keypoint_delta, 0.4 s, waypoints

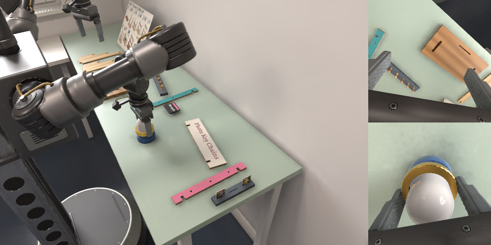R -198 658 790, 0 100 0, -53 0 85, 75. L -408 375 1064, 0 100 0, -80 -1 59, 110. Camera 710, -4 63 78, 100 6 0

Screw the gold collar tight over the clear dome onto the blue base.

R499515500496501506505501493 L500500500
